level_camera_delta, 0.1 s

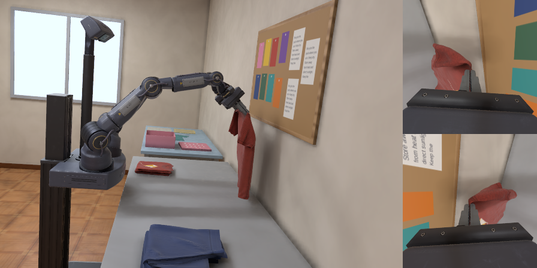R 236 145 1665, 75 66 4, -62 72 -30, 2. L 212 146 1916, 74 66 11, 67 -72 -18, 2. Base. Camera 642, 2 16 99, 100 -10 0

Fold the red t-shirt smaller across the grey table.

R502513501512506500498 L501512500488493498498 B500500500
